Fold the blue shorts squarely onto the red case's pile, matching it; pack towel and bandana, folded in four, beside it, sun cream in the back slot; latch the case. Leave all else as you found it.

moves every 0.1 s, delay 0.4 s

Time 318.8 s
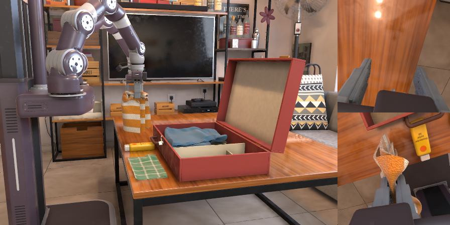C510 R461541596499600505508505400012e433439548 L449549668501600500402501479069e415443631

hold
hold
hold
hold
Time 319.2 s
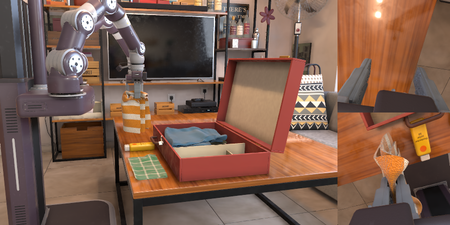C510 R461541596499600505508505400012e433439548 L449549668501600500402501479069e415443631

hold
hold
hold
R506492488500506500500
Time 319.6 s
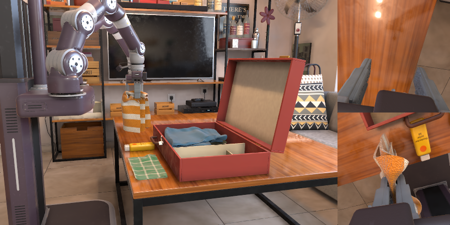C510 R461541596499600505508505400012e433439548 L449549668501600500402501479069e415443631

R511485477500512499500
R513483472500513499500
R513484472500513499500
R513484473499513499500
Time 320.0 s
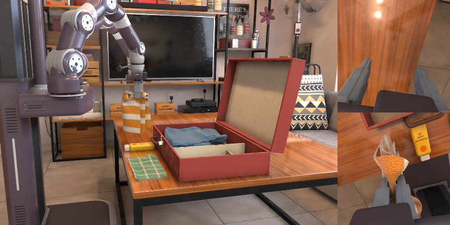C510 R461541596499600505508505400012e433439548 L449549668501600500402501479069e415443631

R513483474499513498500
R514483473500513498500
R514484472500513499500
R518489473500513498500
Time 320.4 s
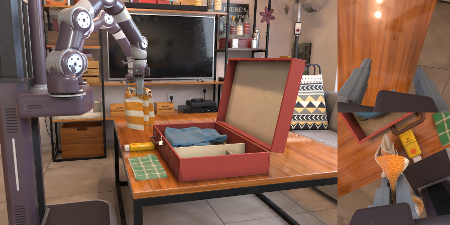C510 R466534585501600506490506401012e432434539 L449549667501600500402501479069e415443631

R522496474500513498500
R524498475501512498500
R524499475501512497500
R524499474501512497500
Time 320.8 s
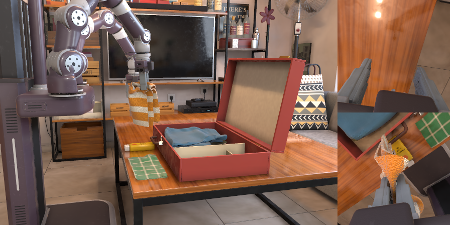C510 R472527574504600506472507404012e430429531 L449549667501600500402501479069e415444631

R524498474502512497500
R524498474502512497500
R524498475501513497500
R524498475501513497500
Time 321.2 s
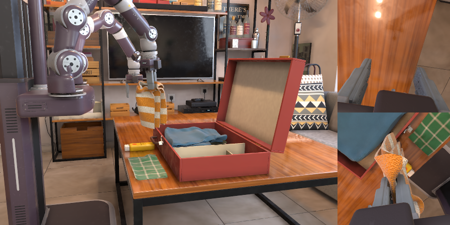C510 R482527563508599506456509411012e433429526 L449549668501600500402501479069e415444631

R524498474501512497500
R524498474501512497500
R525498474502512497500
R525498474502512497500
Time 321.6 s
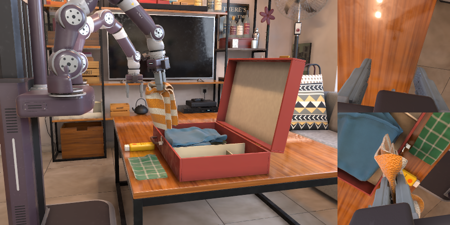C510 R492526552513599507441513420012e436429522 L449549667501600500402501479069e415444631

R524499475501512497500
R524501480501511497500
R524502485502509497500
R525502486502508496500
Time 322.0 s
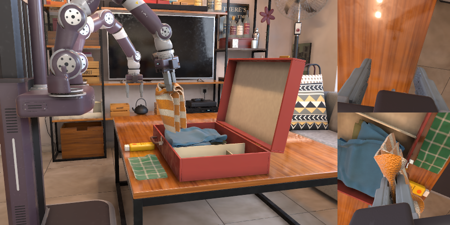C510 R503526541517598506429517432012e439430518 L449549667501600500402501479069e414444631

R525502486501508496500
R524502487501508496500
R524502487502508496500
R525502487502508496500
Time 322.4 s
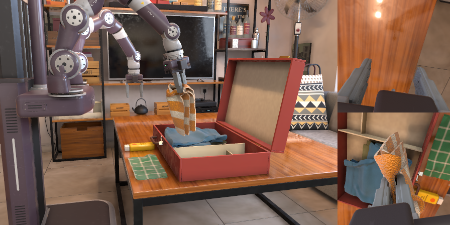C510 R513526532521598506420521444012e445432516 L449549667501600500402501479069e414443631

R525502486502508496500
R524502487502508496500
R524502487502508496500
R524503487502508496500
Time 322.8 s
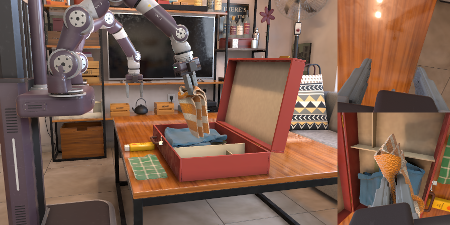C510 R524528527527596505415526453012e451435514 L449549667501600500402501479069e414443631

R525503487502508496500
R525502487501508496500
R524502487501507496500
R522503493502505496500
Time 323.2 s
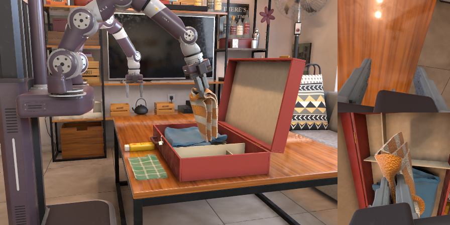C510 R535529521531595504412531464012e457440512 L449549667501600500402501479069e414443631

R520505499501503496500
R519505501501502496500
R519505502501501496500
R519506501501501496500
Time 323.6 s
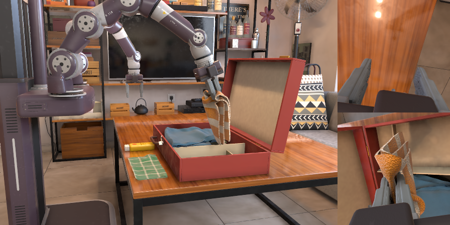C510 R545531515536593502410535474012e463445510 L449549667501600500402501479069e414443631

R519506501501501496500
R519505501501501496500
R519505502501501496500
R519506502501501497500
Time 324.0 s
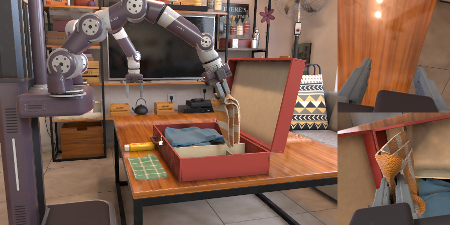C510 R554533515540592502411539477012e469451510 L449549667501600500402501479069e414443631

R517505501501501497500
R510503501501501497500
R503500500
hold
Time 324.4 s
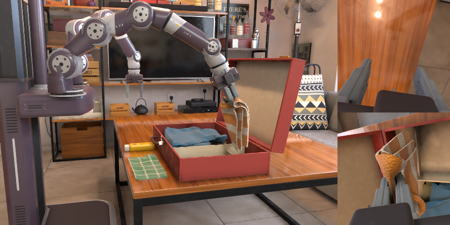C510 R563536516544590502413543478011e474458511 L449549667501600500402501479069e414443631

hold
hold
hold
hold
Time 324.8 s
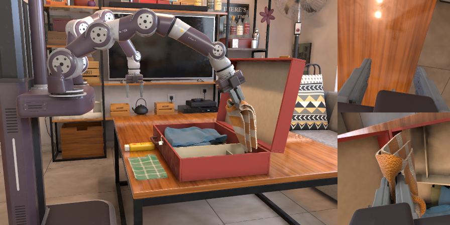C510 R568538516546589503414546479011e477463511 L449549667501600500402501479069e414443631

R499499500501500499500
hold
hold
hold
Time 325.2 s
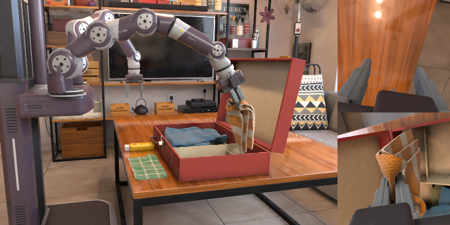C510 R568538516546589503414546479011e476462511 L449549667501600500402501479069e414443631

hold
hold
hold
hold
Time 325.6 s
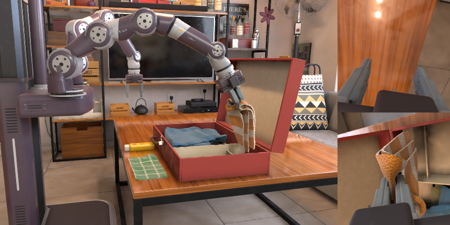C510 R568538516547588503414546479011e476462511 L449549667501600500402501479069e414443631

hold
hold
hold
hold
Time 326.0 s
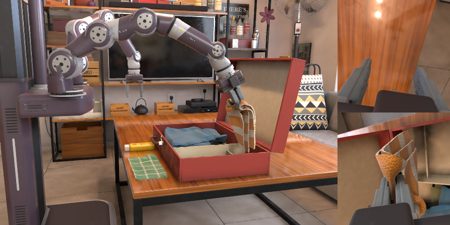C510 R568538516547588503414546479011e476462511 L449549667501600500402501479069e414443631

R497505499500500500500
R494511499500500502500
R493513498500501503500
R493513498500501502500
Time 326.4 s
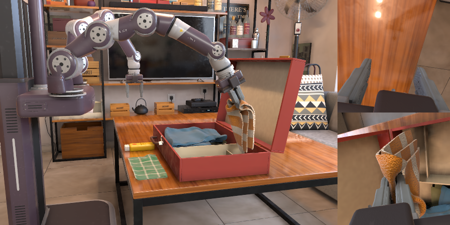C510 R568538516547588503414546479011e476462511 L449549667501600500402501479069e414443631

R493514499500500502500
R492513499500500503500
R490513498500501503500
R487513496500501503500
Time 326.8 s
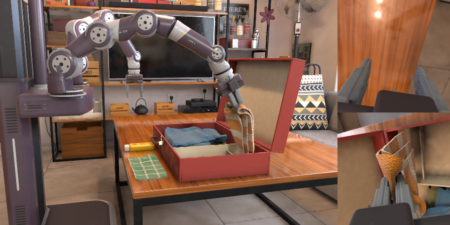C510 R566542516544590503412544479011e477464511 L449549667501600500402501479069e414443631

R485512496500500504500
R485512497500500504500
R485512497500501504500
R485512496500501504500
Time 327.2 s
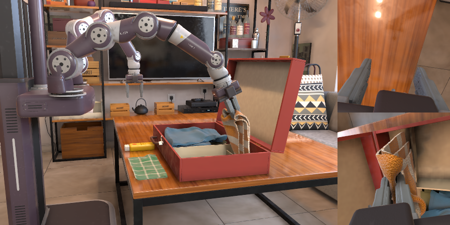C510 R563549515540591502411540479011e477465511 L449549667501600500402501479069e414443631

R486512496500500504500
R485513496499500505500
R485512497499500504500
R486512497500500504500
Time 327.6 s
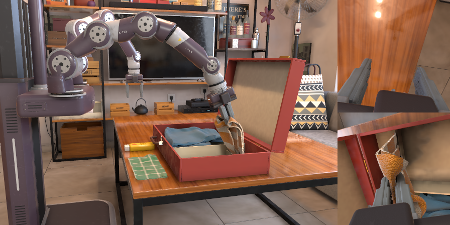C510 R557555514536593502409535479011e477465510 L449549667501600500402501479069e414443631

R487512497500500504500
R486513497500501504500
R486513497499501504500
R486512497499500504500
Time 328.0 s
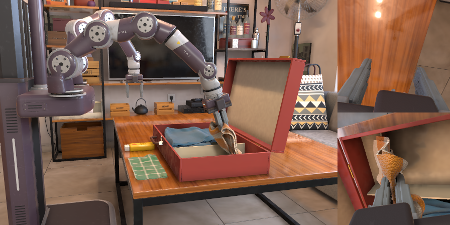C510 R550561513530595501407530479011e477465510 L449549667501600500402501479069e414443631

R486513497500500504500
R486513496500500503500
R486513497500500503500
R487512497500500504500
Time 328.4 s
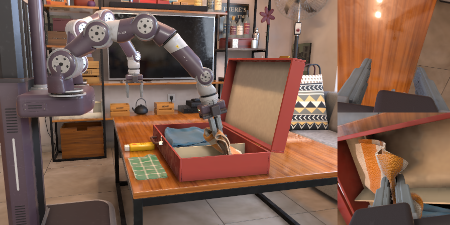C510 R545567512525597501405525479011e477467509 L449549667501600500402501479069e414443631

R487512497499500504500
R487512497499500503500
R487512497500500503500
R488511497500500504500
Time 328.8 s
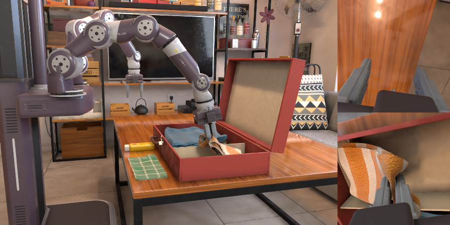C510 R539573511521598501404521479011e477468509 L449549667501600500402501479069e414443631

R488512497500500504500
R488512496500500503500
R487512496500500503500
R488511497500500503500
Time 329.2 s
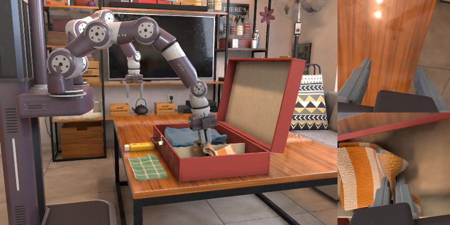C510 R534578509517599500404516479011e478470508 L449549667501600500402501479069e414443631

R489509498
R491508498499500502500
R492508498
R492507498
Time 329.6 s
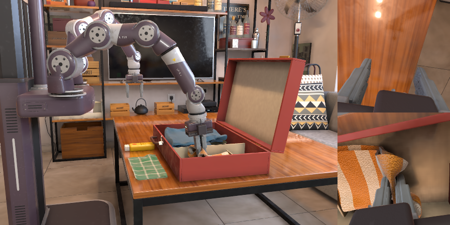C510 R529584508512599501403512478011e478473508 L449549667501600500402501479069e414443631

R492507498500500501500
R492507498
hold
hold
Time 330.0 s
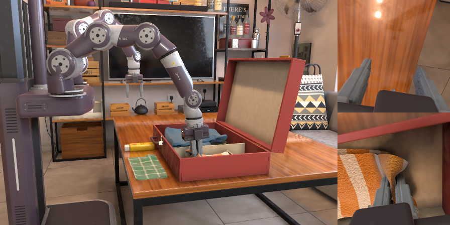C510 R525588508510600500403509478011e479475507 L449549667501600500402501479069e414443631

hold
hold
R498502499500500501500
R497504499500500502500
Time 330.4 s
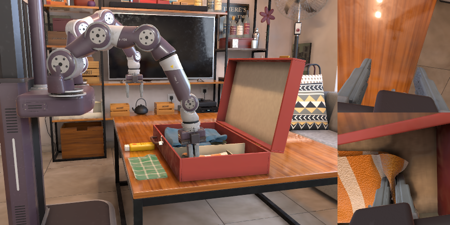C510 R522591507509600500403509478011e479476507 L449549667501600500402501479069e414443631

R497504499
R497503499500500501510
hold
R499500500500500501490
R499499500
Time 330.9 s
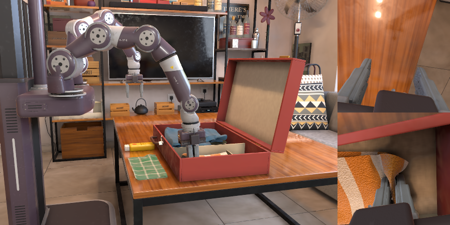C510 R522592507508600500403508478011e479477507 L449549667501600500402501479069e414443631

hold
hold
R499500499500500499510
hold
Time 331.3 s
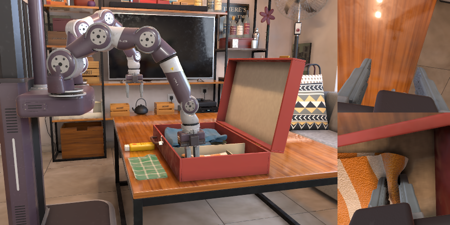C510 R521593507507600500403507478014e479478507 L449549667501600500402501479069e414443631

hold
hold
R499499500500500500512
hold
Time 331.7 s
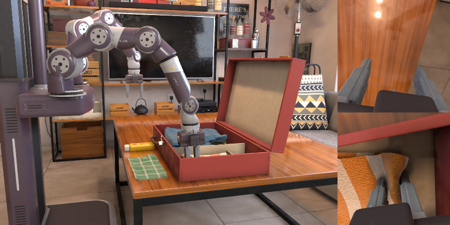C510 R521593506507600500403507478024e479478507 L449549667501600500402501479069e414443631

R499499500500500500512
hold
R499498500
R499491500
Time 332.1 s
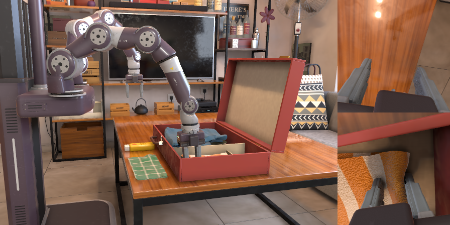C510 R521593507507600500403507478036e479478507 L449549667501600500402501479069e414443631

R499483500
R498480501500500501500
R498479501
R499479501
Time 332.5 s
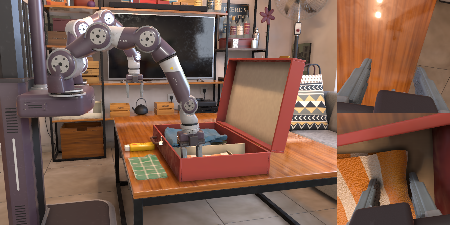C510 R521593507507600500403507478048e479477507 L449549667501600500402501479069e414443631

R499480501500500501503
R499480501
R498479502
R496477505500500501500
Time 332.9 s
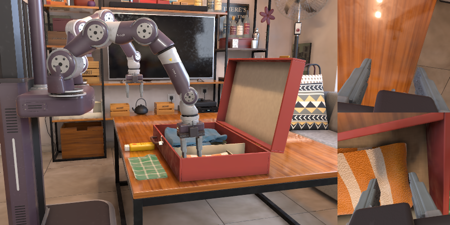C510 R520584507507600500403506478048e477471507 L449549667501600500402501479069e414443631

R494475509500500501504
R493474511
R492474511501500501500
R492474511
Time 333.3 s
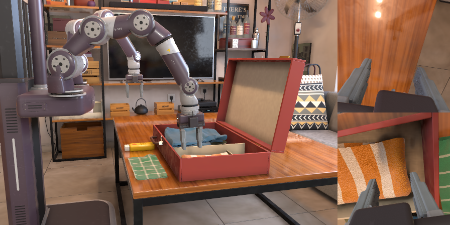C510 R519575508506600500403506478051e474464508 L449549667501600500402501479069e414443631

R493474511500500501505
R493474511500500501500
R493476510
R495485506
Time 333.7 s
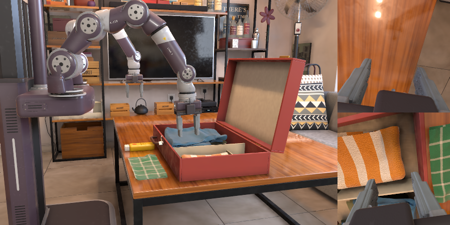C510 R517564513505600500402505478055e469455510 L449549667501600500402501479069e414443631

R498495502
hold
hold
hold
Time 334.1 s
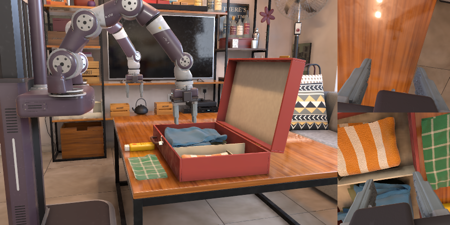C510 R514554518505600500402504478060e463448512 L449549667501600500402501479069e414443631

hold
R492498501500493501500
R485496501500486501503
R482496501500483500500
R482496501499483501500
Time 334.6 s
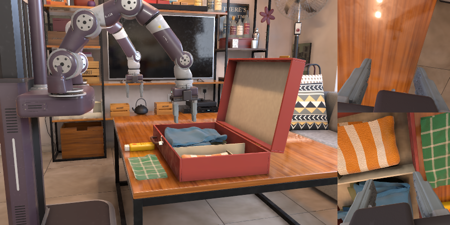C510 R514553518504600500402504478060e463447513 L449549667501600500402501479069e414443631

R483496501499483501500
R483496502500483501504
R482497502500483501500
R482496501500483501500
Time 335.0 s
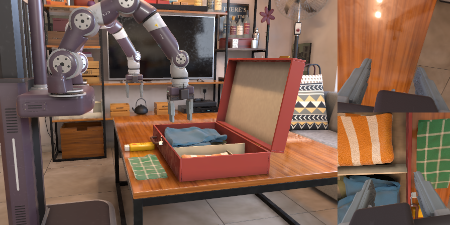C510 R509552518503600501408503462063e460444513 L449549667501600500402501479069e414443631

R483496501499483501500
R483496501499483501503
R482497501500483501500
R483497501500484501500
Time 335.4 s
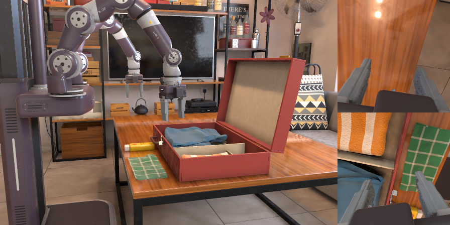C510 R501551519502600501421502439067e455441513 L449549667501600500402501479069e414443631

R483500500500484501500
R483504498500483501500
R483506497500483500500
R483506498500483500503
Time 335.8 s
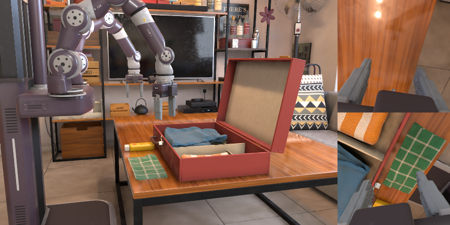C510 R494550520501600500439501420070e451438513 L449549667501600500402501479069e415443631

R483506498500484500500e499497501 Le500501500
R483506497500484500500
R483506497500483500500
R483506497500483500500
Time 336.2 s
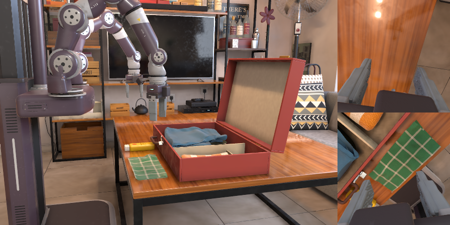C510 R486552520500600500465500406071e447436513 L449549667501600500402501479069e415444631

R482506497499483500500
R483505498499483500503
R483506498500484500500
R484505497500485500500
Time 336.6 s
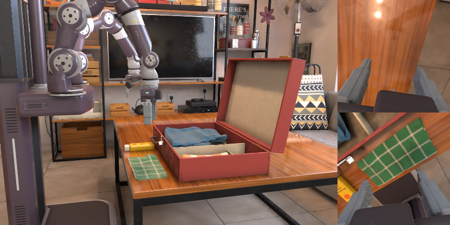C510 R479554519500600500487501401073e447436513 L449549667501600500402501479069e414444631

R490503498500490501500
hold
hold
hold
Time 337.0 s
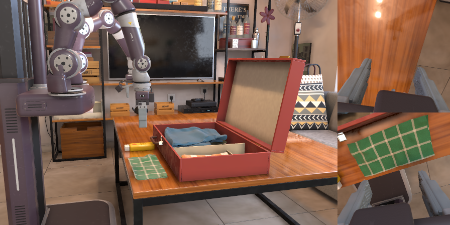C510 R472557519501600500513500401076e445436514 L449549667501600500402501479069e414444631

hold
hold
R502514500500500499503
R505530500500500499504
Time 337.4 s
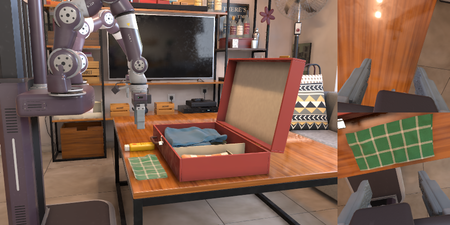C510 R470558518500600500522500402076e445436514 L449549667501600500402501479069e414444631

R506535501
R506535501500499500500
R505535501
R505535500501499499504
R506534500
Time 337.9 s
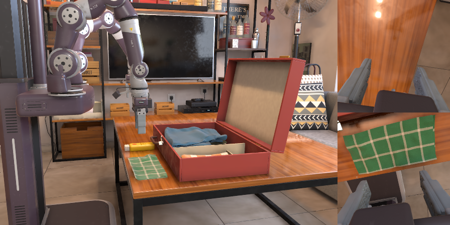C510 R471565519500600500522500402080e451441515 L449549667501600500402501479069e414444631

R506533500e523531505 Le500501500
R504525501500500500500e520524504 Le500502500
R501516500e513516503 Le500502500
R500512500e508512501
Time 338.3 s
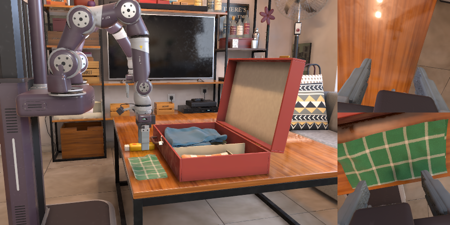C510 R474580519500600500523500403084e462454517 L449549667501600500402501479069e414444631

R499511500e507512502 Le500502500
R500511500e506511501
R501510499e505511501
R500506499
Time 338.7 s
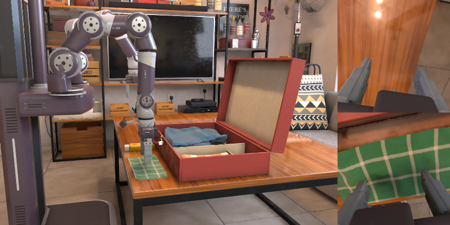C510 R476592519499600500523500403084e470465519 L449549667501600500402501479069e414444630

Le504498503
hold
hold
hold
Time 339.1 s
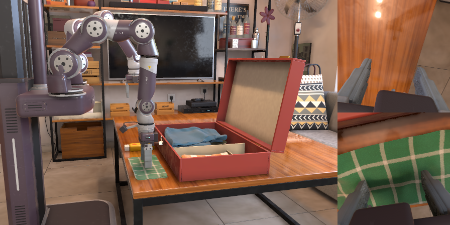C510 R476597519499600500523500403084e473470519 L449549667501600500402501479069e414445630

hold
R500500500
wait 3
R500502499
R500504499
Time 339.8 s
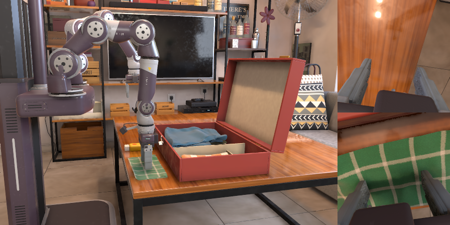C510 R476597520500600500523500403084e473471519 L449549667501600500402501479069e414444630

R499504499
R499504500
hold
hold
hold
